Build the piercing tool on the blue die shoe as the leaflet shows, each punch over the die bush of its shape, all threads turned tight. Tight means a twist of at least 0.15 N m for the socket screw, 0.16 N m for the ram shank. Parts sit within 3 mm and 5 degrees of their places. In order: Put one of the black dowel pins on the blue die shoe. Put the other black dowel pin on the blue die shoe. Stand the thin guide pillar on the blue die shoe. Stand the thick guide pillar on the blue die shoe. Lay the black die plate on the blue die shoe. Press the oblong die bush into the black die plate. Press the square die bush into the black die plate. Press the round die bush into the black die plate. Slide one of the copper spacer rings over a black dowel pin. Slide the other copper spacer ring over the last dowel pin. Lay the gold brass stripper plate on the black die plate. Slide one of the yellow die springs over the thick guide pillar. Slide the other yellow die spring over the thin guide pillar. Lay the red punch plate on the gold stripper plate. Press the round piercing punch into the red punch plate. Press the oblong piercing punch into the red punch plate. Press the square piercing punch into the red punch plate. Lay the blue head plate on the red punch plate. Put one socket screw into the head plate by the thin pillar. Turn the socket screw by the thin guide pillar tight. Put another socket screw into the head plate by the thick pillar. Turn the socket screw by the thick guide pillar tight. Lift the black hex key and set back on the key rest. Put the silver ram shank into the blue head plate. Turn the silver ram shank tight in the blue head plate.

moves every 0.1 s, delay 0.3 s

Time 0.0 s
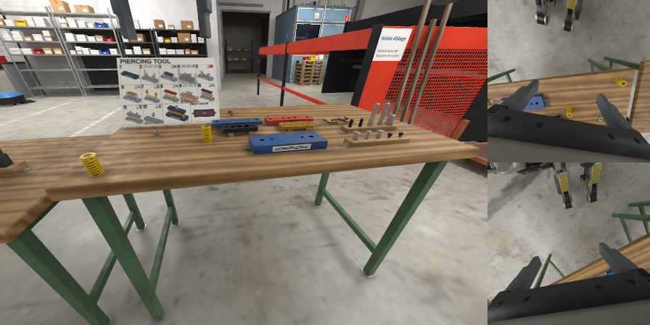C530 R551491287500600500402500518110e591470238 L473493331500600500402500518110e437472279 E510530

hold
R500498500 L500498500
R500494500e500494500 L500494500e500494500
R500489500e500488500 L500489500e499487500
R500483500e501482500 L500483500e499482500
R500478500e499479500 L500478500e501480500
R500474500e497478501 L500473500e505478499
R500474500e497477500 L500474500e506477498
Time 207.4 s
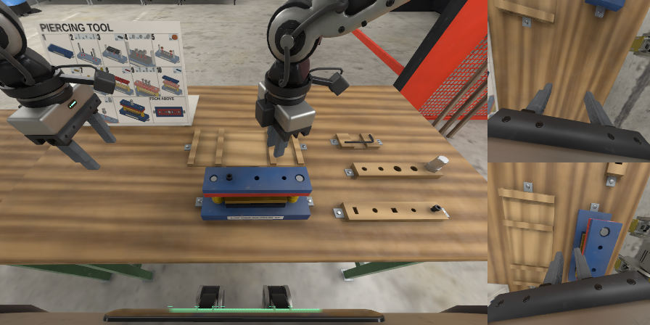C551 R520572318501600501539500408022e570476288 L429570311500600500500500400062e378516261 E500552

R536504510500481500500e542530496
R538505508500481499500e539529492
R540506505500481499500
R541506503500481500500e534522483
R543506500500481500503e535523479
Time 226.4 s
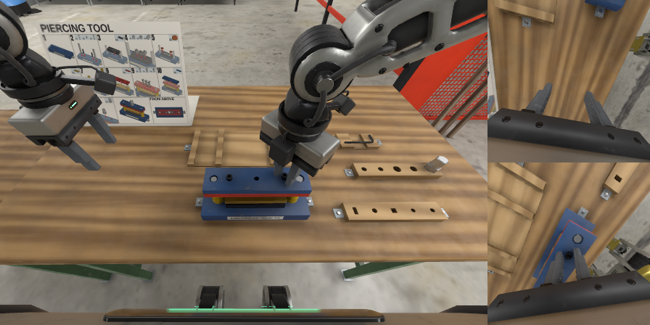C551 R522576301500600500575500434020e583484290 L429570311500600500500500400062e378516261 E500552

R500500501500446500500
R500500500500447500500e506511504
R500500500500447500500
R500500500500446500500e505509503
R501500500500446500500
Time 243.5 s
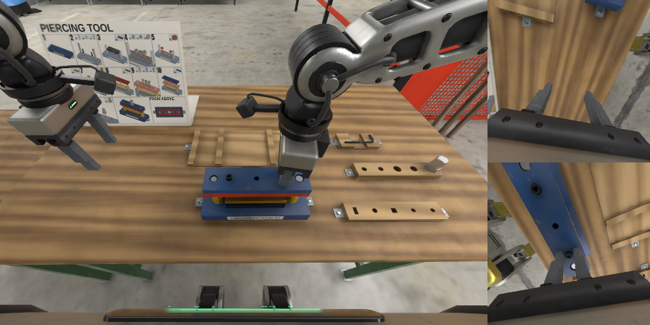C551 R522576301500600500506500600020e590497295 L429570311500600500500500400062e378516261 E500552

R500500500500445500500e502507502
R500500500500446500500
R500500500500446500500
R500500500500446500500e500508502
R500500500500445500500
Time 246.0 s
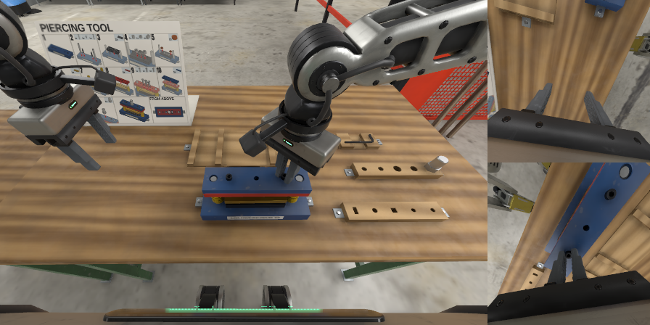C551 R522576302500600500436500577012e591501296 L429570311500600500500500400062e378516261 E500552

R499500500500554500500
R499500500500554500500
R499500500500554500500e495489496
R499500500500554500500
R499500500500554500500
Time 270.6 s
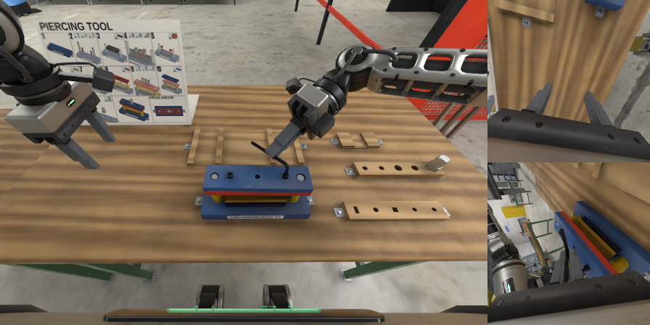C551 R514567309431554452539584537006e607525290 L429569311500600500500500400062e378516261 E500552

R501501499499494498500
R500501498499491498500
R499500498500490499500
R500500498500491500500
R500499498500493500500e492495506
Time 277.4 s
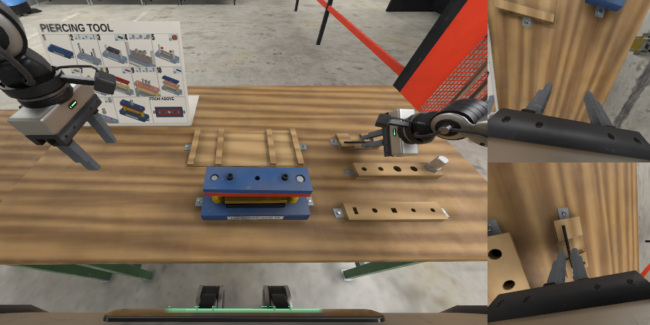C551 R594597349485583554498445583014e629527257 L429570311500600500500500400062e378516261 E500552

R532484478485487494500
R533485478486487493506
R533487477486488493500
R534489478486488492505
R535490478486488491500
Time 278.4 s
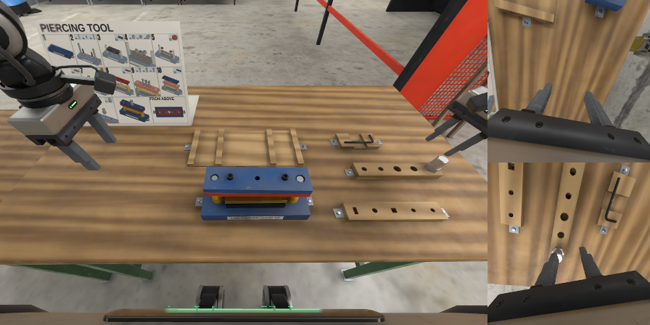C551 R625582328494600507455491589041e630524252 L429570311500600500500500400062e378516261 E500552

R503506498
hold
R500501500
hold
hold
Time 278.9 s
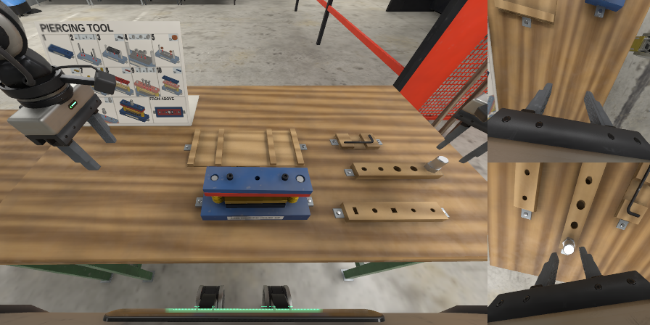C551 R631584325500600500449500586041e630524253 L429570311500600500500500400062e378516261 E500552

hold
R500510500
R500520500
R500527500e498501504
R500528501e498499506
R500523501e499502505
R500517499
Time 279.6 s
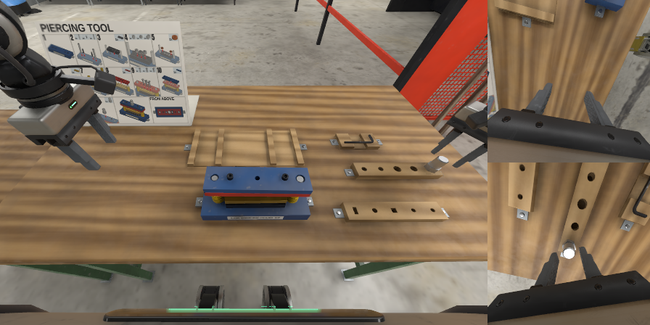C551 R631590325500600500449500586041e630525253 L429570311500600500500500400062e378516261 E500552

R500509499
hold
hold
R500500500500500500460
hold
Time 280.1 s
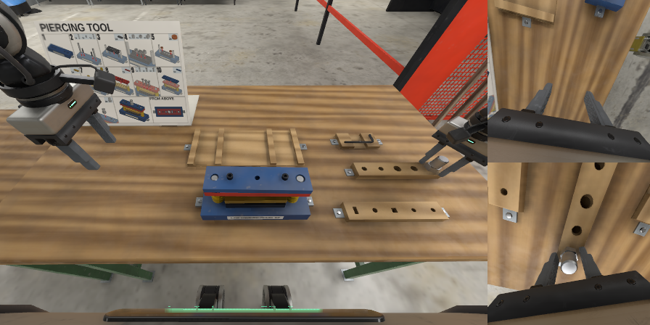C551 R631599325500600500449500586041e629525255 L429569311500600500500500400062e378516261 E500552

R500500500
hold
R499498500
R497490500500499500500
R493480499500497500500
R476477496500491500500
R460478492500486500500
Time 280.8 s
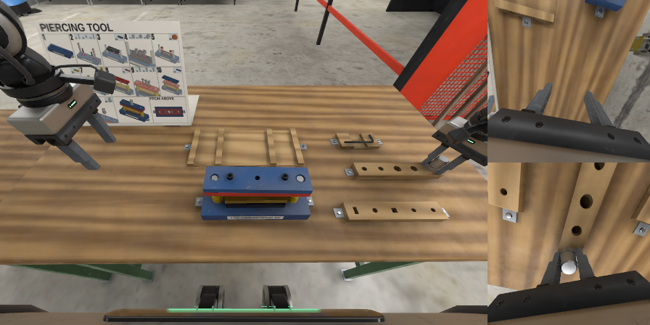C551 R631599325500600500449500586027e629525255 L429569311500600500500500400062e378516261 E500552

R451480491500483500500
R449483490500481500500
R448484490500480500500
R447485490499480500500
R447485490499481500500e496492514
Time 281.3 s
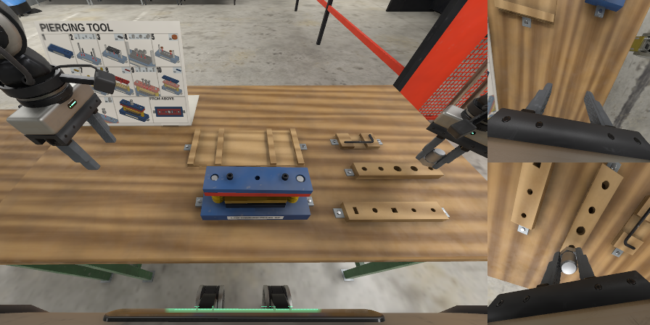C551 R616589322500600500434500575027e630524252 L429569311500600500500500400062e378516261 E500552

R447487490500481501500e494489517
R447487489500481501500e493488519
R448487489499481500500
R448487490499481500500
R447488490500481501500
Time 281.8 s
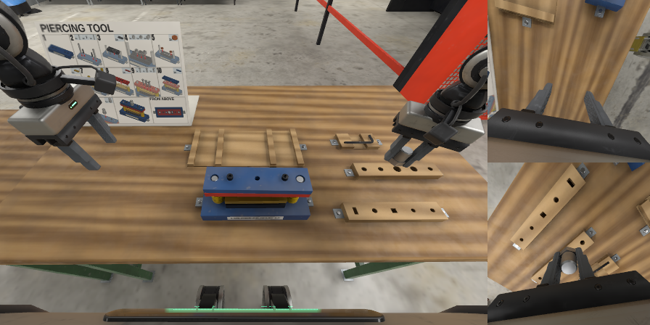C551 R588581317501600500412500547027e628521257 L429570311500600500500500400062e378516261 E500552

R447488490500480501500
R448488490500480500500e476483534
R448489490500481500500e471482535
R447489490500481501500e467485535
R447489490499481501500e464486534
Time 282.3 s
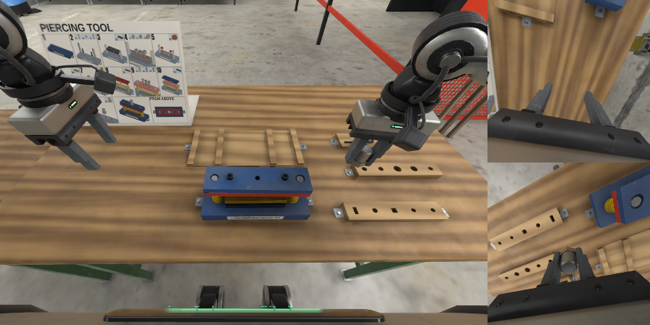C551 R560575311500600500401500513027e621515272 L429570311500600500500500400062e378516261 E500552

R448490490499481501500e459487532
R448491490500481501500e457489529
R449492490500481501500e454491526
R455494491500483500500e458492521
R462496493500486500500e464496516
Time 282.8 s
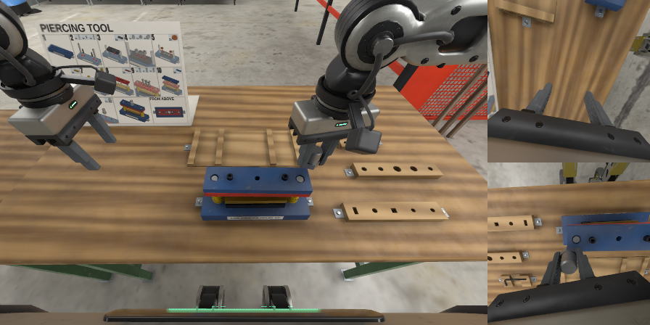C551 R532569305501600500403500477027e602506291 L429570311500600500500500400062e378516261 E500552

R474501495500491501500e475499510
R485505497500495501500
R494505499
R498503500500499500500
hold
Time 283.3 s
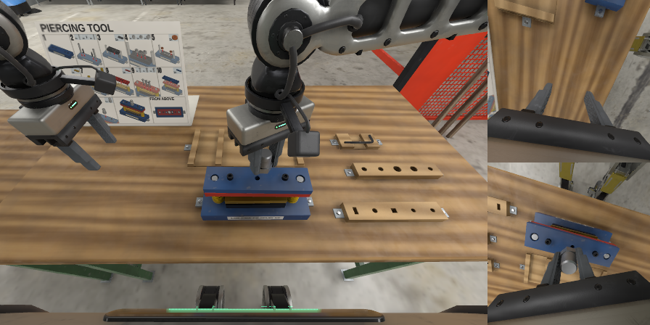C551 R510567301500600500413500451027e582503301 L429570311500600500500500400062e378516261 E500552

hold
hold
hold
R500500500
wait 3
R501505501
R501510502
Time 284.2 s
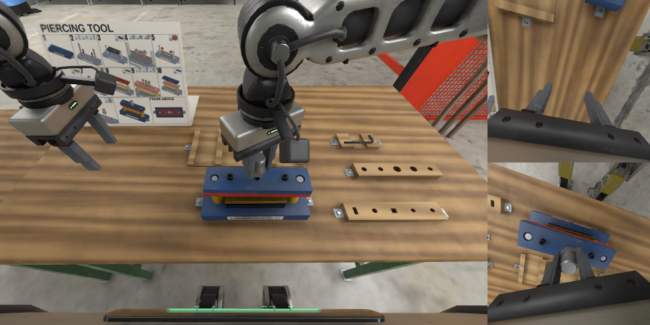C551 R508569301500600500414500449027e580504302 L429570311500600500500500400062e378516261 E500552

R501511502
R500509500
R500507500501500500500
R500505500
R500503500
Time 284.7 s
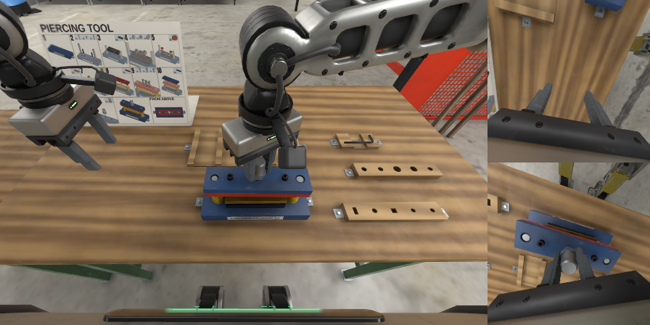C552 R509573301500600500414500449027e580506303 L429570311500600500500500400062e378516261 E500552

hold
hold
R500501500500522500500
R500501500500545500500
R500501500500555500500e498490497
R500501500500555500500
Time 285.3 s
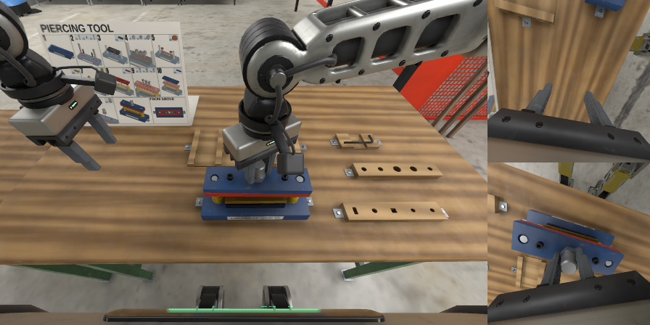C551 R509575301500600500414500449027e580507303 L429570311500600500500500400062e378516261 E500552

R500501500500555500500
R500501500500555500500
R500501500501555500500e497489497
R500501500501555500500
R500501500500555500500
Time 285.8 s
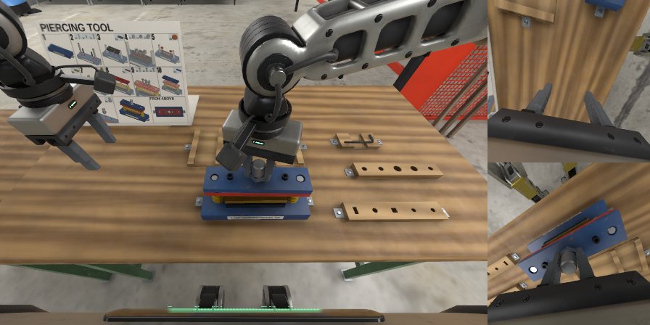C551 R509574301500600500404500529027e579503302 L429570311500600500500500400062e378516261 E500552

R500501500500555500500e496488496
R500501500501554500500
R500501500501554500500
R500501500500555500500
R500501500500555500500e494486495
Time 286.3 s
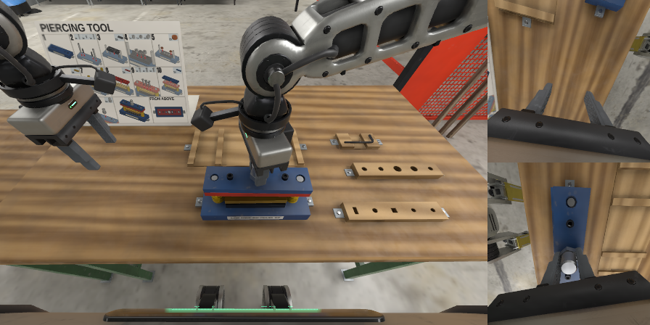C551 R509574301500600500484500599027e577497300 L429570311500600500500500400062e378516261 E500552

R500501500501555500500
R500501499500555500500
R500501499500555500500
R500501499500555500500e491485492
R500501499500555500500
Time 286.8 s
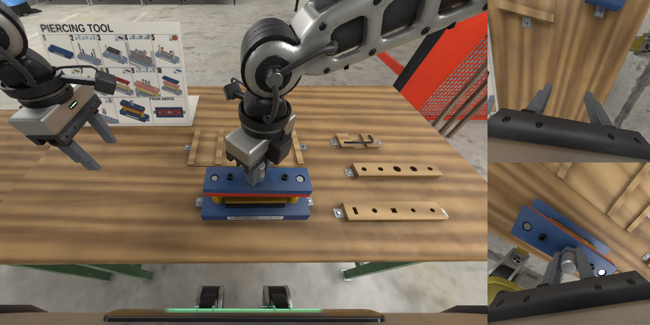C551 R509575302500600500575500566027e575491298 L429570311500600500500500400062e378516261 E500552

R500501499500555500500
R500501499500554500500
R500501499500554500500
R500501499500555500500e484482488
R500501499500555500500
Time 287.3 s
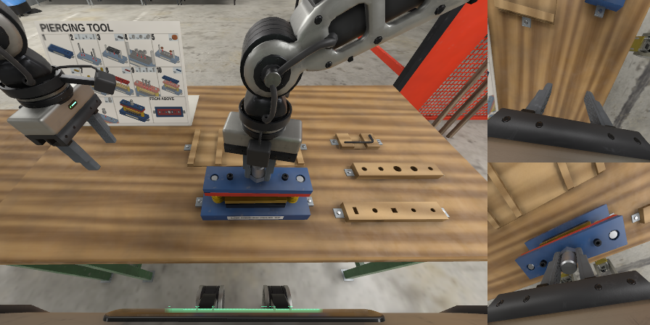C551 R509574301500600500596500471027e571483294 L429570311500600500500500400062e378516261 E500552

R500501499500555500500
R500501499500554500500
R499501498500552500500e468478476
R500501498500549500500e450472462
R500501500500534500500
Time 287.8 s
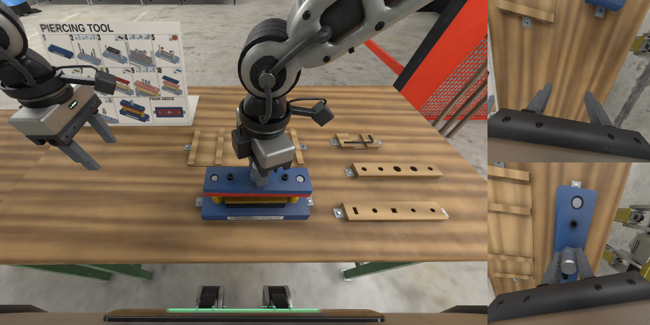C551 R509575301500600500526500403027e563475287 L429570311500600500500500400062e378516261 E500552

R500501500500515500500
hold
hold
R500501500500499500512
hold
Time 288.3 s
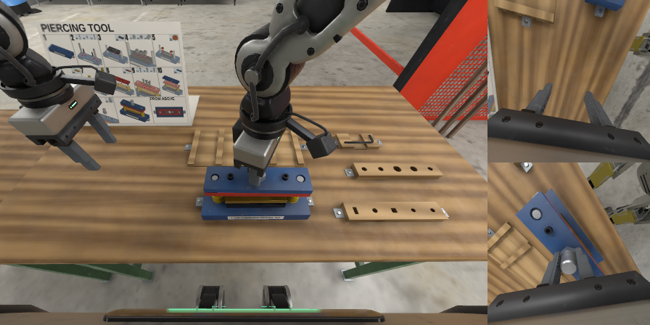C551 R509575301500600500458500409027e548465275 L429570311500600500500500400062e378516261 E500552

hold
hold
R499500500500498500500
R499500500500482500500
R500500500500461500500
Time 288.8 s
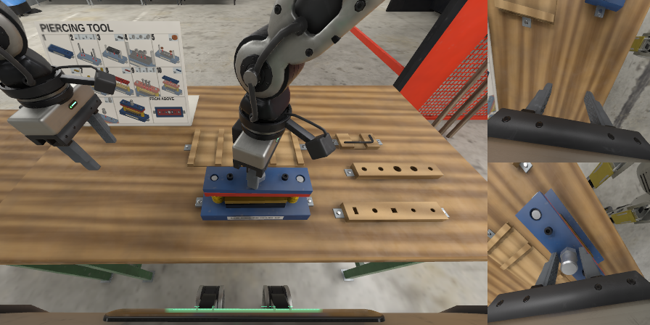C551 R509575301500600500458500409039e548465275 L429570311500600500500500400062e378516261 E500552

R500500500500450500500
R500500500500447500500
R500500500500447500500
R500500500500447500500
R500500500500447500500
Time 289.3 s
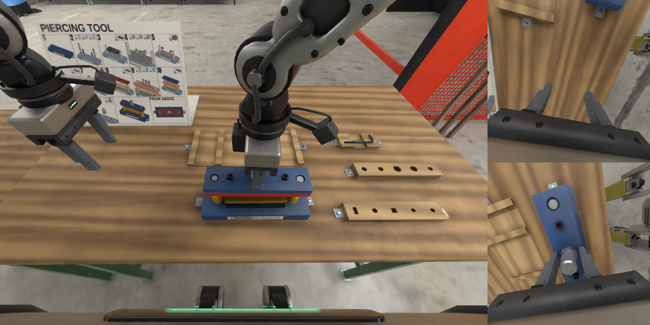C551 R509575301500600500504500400039e553467279 L429570311500600500500500400062e378516261 E500552

R500500500500447500500
R500501500500447500500
R500501500501448500500
R500500500501448500500
R500500500500447500500
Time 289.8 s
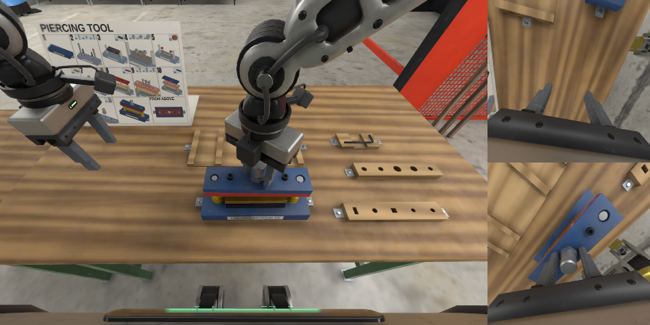C551 R509575301500600500585500448039e563475288 L429570311500600500500500400062e378516261 E500552

R500500500500447499500e510514509
R500500500500447499500
R500500500500447500500
R500500500500447500500
R500501500500447500500e507512506
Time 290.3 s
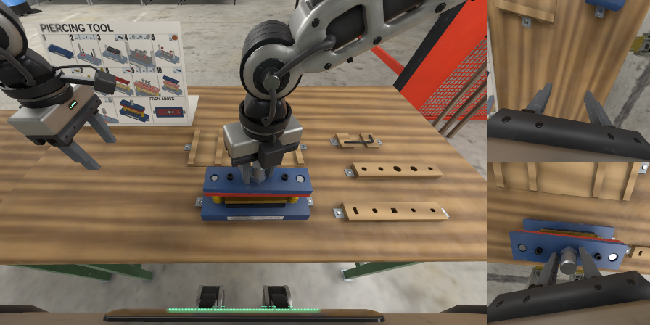C551 R509575301500600501591500542039e570483294 L429570311500600500500500400062e378516261 E500552

R500501500500447500500
R500500500500447500500
R500500499499447500500
R500500500500447499500e504511505
R500500500500447500500
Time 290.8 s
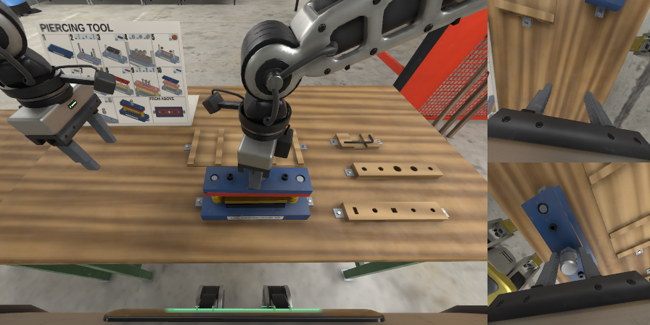C551 R509575302500600501516499599039e575491298 L429570311500600500500500400062e378516261 E500552

R500500500500447500500e503509503
R500501500500447500500
R500500500500447500500
R500500500500447500500
R500500500500447499500e501508503
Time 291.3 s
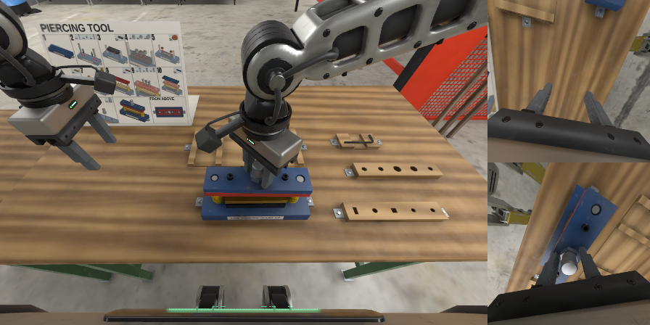C551 R509575301500600500427500568039e577497300 L429570311500600500500500400062e378516261 E500552

R500500500500447499500
R500500500500447500500
R500500500500447500500e502507502
R500500500500447500500
R500500500500448500500
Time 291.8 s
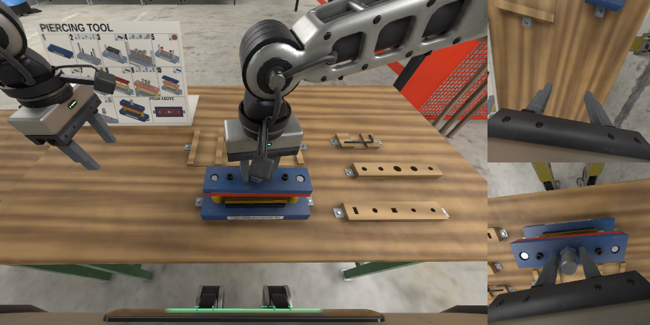C551 R509575301500600500403500477039e579503302 L429570311500600500500500400062e378516261 E500552

R500500500500464500500
hold
hold
R500500500500500500461
hold
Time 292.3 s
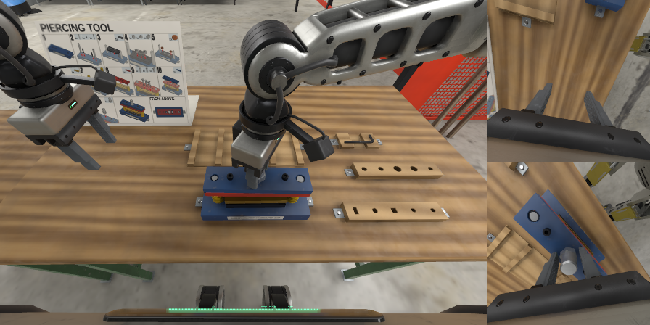C551 R509575301500600500456500410039e580507303 L429570311500600500500500400062e378516261 E500552

hold
hold
R500500500500502500500
R500501500500518500500e498495499
R500501500500538500500
R500501500500550500500
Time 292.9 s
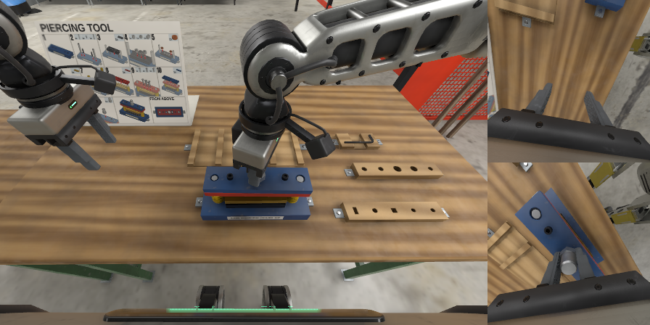C551 R509575301500600500459500409027e580507303 L429570311500600500500500400062e378516261 E500552

R500501500500553500500e497491498
R500501500500553500500
R500501500500553500500
R500501500500553500500e497490497
R500501499500553500500
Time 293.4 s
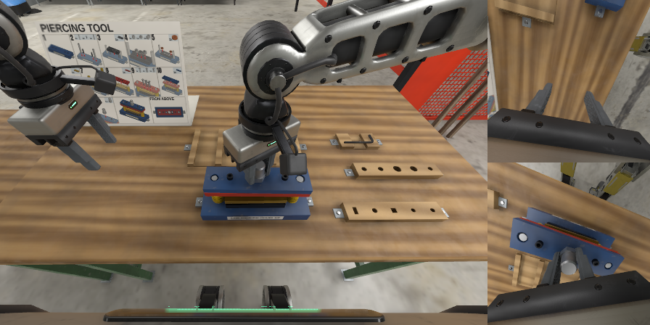C551 R509575301500600500411500454027e579504302 L429570311500600500500500400062e378516261 E500552

R500501499500553500500
R500501499500553500500e496489496
R500501499500553500500
R500501500500553500500
R500501500500553500500
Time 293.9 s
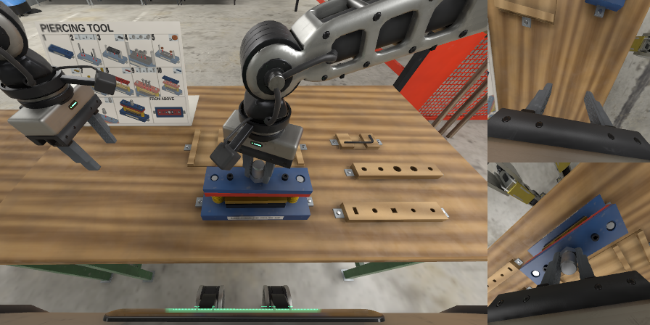C551 R509575301500600500412500548027e578499301 L429570311500600500500500400062e378516261 E500552

R499501499500554500500e494488496
R499501499500554500500
R499501499500553500500e493485494
R500501499501553500500
R500501499501553500500
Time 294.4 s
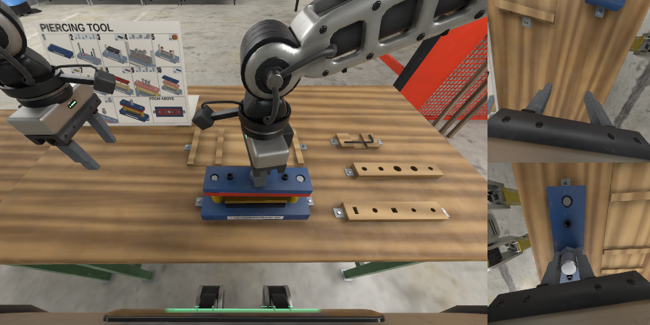C551 R509575301500600500491500600027e575493299 L429569311500600500500500400062e378516261 E500552

R499501500500553500500
R499501500500553500500e490484492
R499501499501553500500
R499501499501553500500
R499501499500553500500
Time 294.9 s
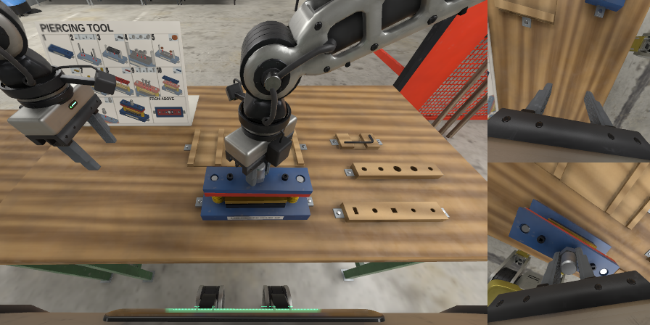C551 R509575301500600500578500563027e572486295 L429570311500600500500500400062e378516261 E500552

R499501500500553500500
R499501499500553500500e483483486
R499501499501553500500
R499501499500553500500
R499501499500553500500
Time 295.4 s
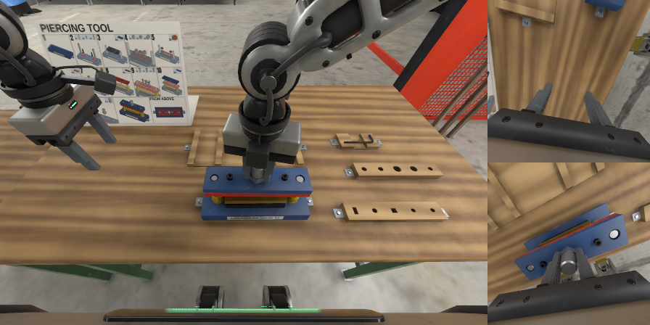C551 R509575301500600500595500470027e566478290 L429570311500600500500500400062e378516261 E500552

R499501499500553500500
R499501499500553500500
R499501499500552500500
R499501499500550500500
R499501499500536500500e478492485
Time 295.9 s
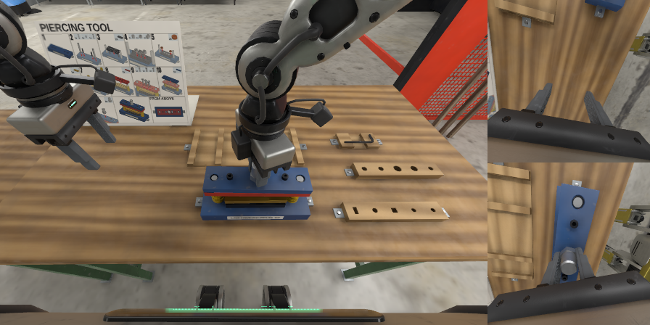C551 R509575301500600500528500404027e556469282 L429569311500600500500500400062e378516261 E500552

R499501499500516500500
hold
hold
R499501499500499500512
hold
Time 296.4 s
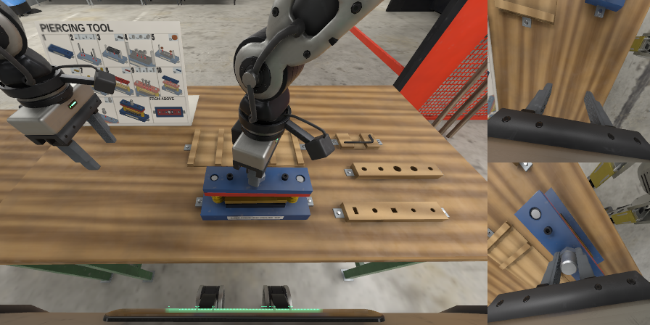C551 R509575301500600500459500409027e547465275 L429570311500600500500500400062e378516261 E500552

hold
hold
R500500500500493500500
R500500500500474500500
R500500500500456500500
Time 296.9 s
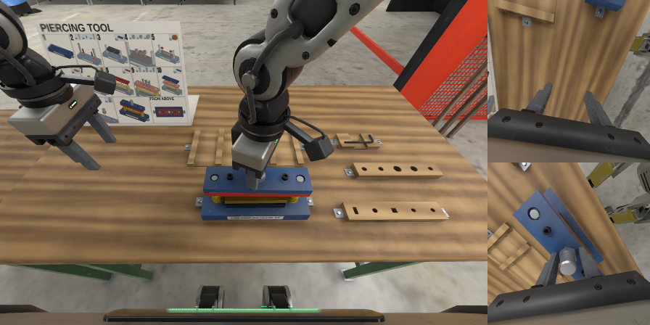C551 R508576301500600500458500409039e546465275 L429570311500600500500500400062e378516261 E500552

R500500500500448500500
R500500500500447499500
R500500500500447499500
R500500500500447500500
R500500500500447500500
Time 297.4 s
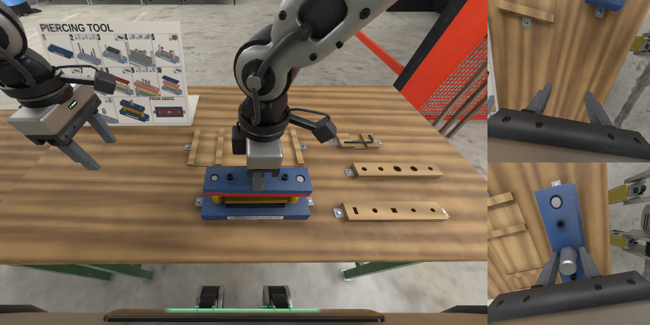C551 R508576301500600500512500401039e552468279 L429570311500600500500500400062e378516261 E500552

R500500500500447500500
R500500500500447500500
R500500500500447500500
R500500500500448500500
R500500500500448500500
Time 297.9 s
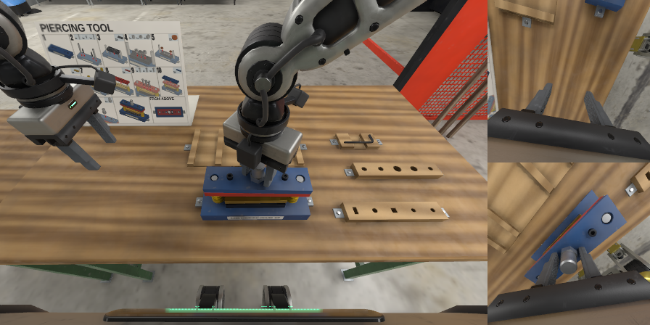C551 R508576301500600500589500455039e562475288 L429570311500600500500500400062e378516261 E500552

R500500500500447500500
R500500500500447500500
R500500500500447500500
R500500500500447500500e507513507
R500500500500447500500
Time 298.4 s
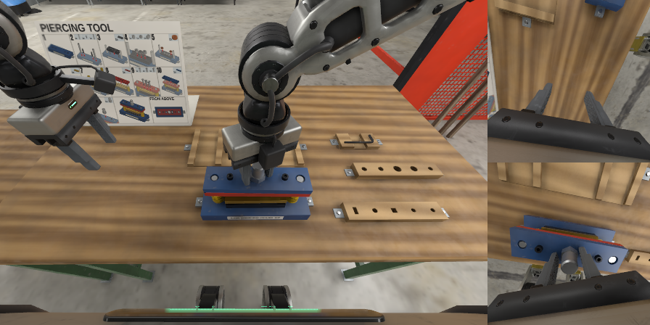C551 R508575301500600500587500549039e570484294 L429570311500600500500500400062e378516261 E500552

R500500500500447500500
R500501500500447500500
R500500500500447500500e504511504
R500500500500447500500
R500500500500447499500
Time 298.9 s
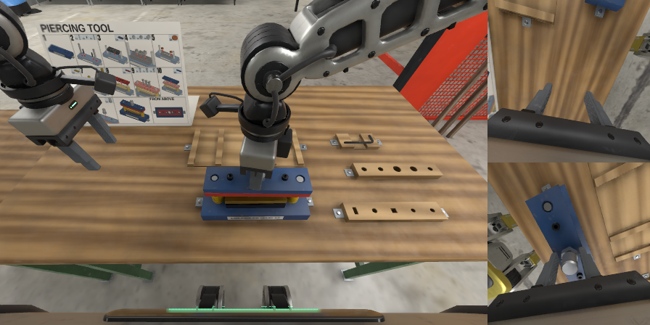C551 R508576301500600500508500600039e575492298 L429570311500600500500500400062e378516261 E500552

R500500500500447499500
R500500500500447500500e503509503
R500500500500447500500
R500500500500447500500
R500500500500447500500e502510503
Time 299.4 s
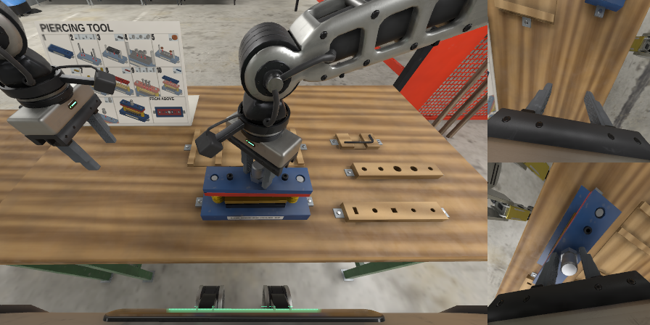C551 R508575301500600500422500562039e577498301 L429570311500600500500500400062e378516261 E500552

R500500500500447500500
R500500500500447499500
R500500500500447499500e501507502
R500500500500447500500
R500500500500453500500
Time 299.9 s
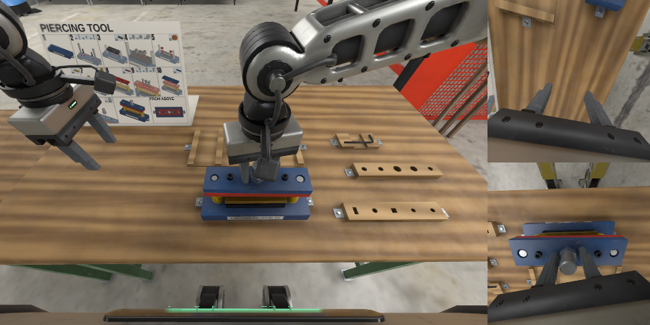C551 R508575301500600500402500479039e579503302 L429570311500600500500500400062e378516261 E500552

R500500500500473500500
R500500500500491500500
R500500500
R500500500500500500461
hold
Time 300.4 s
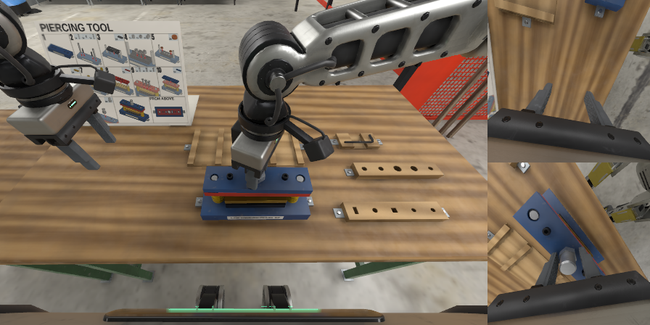C551 R508575301500600500458500409039e579507303 L429569311500600500500500400062e378516261 E500552

hold
hold
R500500499500507500500e498496499
R500501499500526500500
R499501499500544500500
